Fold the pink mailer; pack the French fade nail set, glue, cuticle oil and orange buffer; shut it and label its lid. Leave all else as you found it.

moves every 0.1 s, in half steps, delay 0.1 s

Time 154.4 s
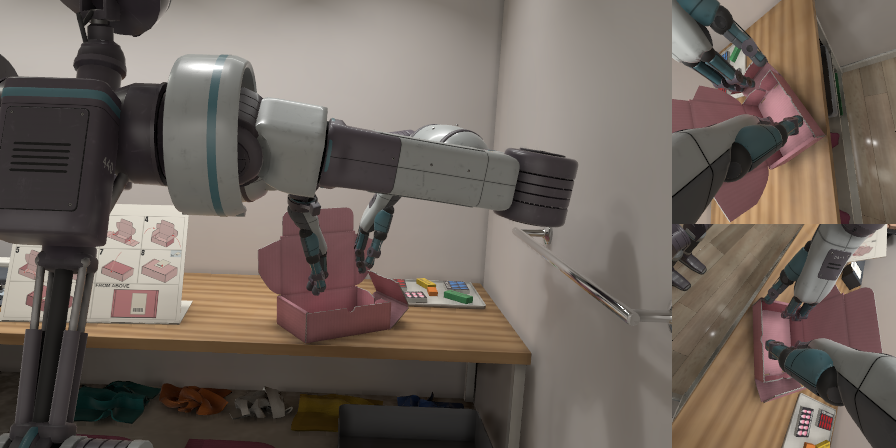C511 R539588630554581523417547531029t588608607i543651641m508662649e579534512 L474600614441581502434453441028t589392607i543349640m508338649e376541616

L502502499
L502504499
R500502500 L502504499
hold
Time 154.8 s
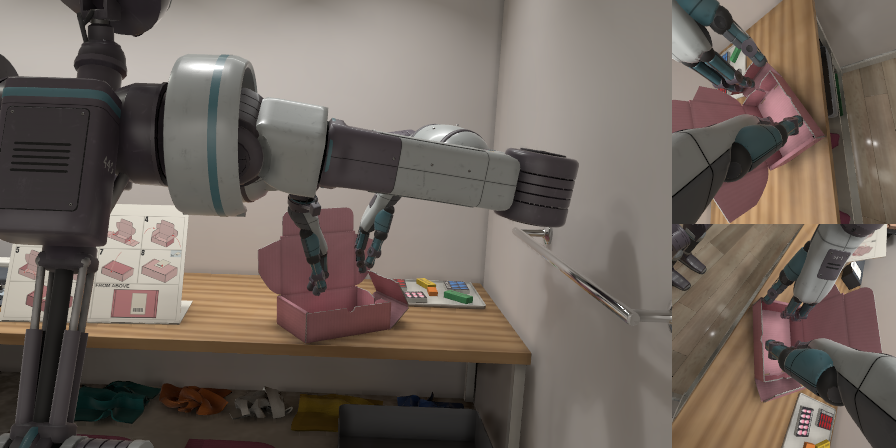C511 R539588630554581523417547531029t588608607i543651641m508662649e579534512 L475600614441581503434453441028t589392607i543349640m508338649e376541616

hold
L491506485500488500500
L481520469500476500500
L483548473500480500500
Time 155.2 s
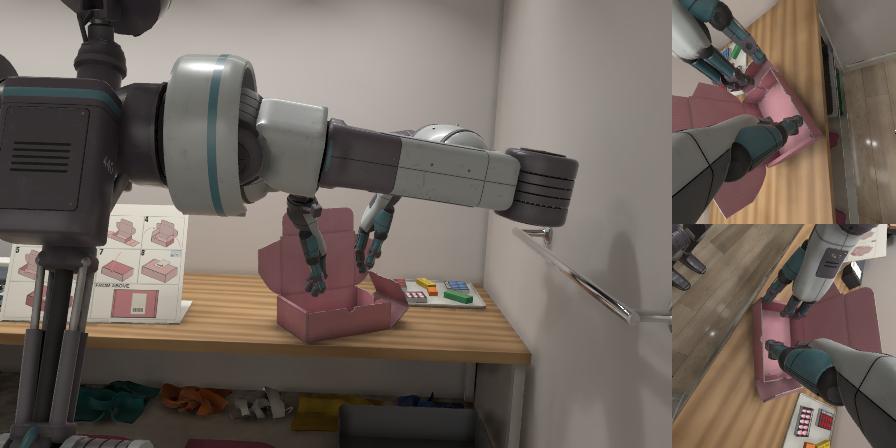C511 R539588630554581523417547531029t588608607i543651641m508662649e579534512 L473601612441581499437454438028t589392607i543349640m508338649e376542616

L491572485
L494580494498498501500e496538490
L496574498e496530490
Re499506498 L497544499
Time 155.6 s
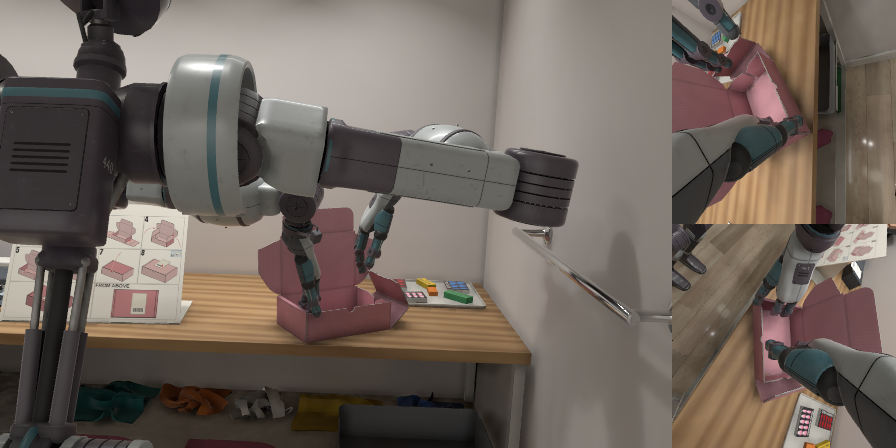C511 R539588630554581523417547531029t588608607i543651641m508662649e579534512 L471616609441580494442453434028t589392607i543349640m508338649e375550614

Re497520499 L499518498
Re496532500
Re494538501 L500500500
Re490542504
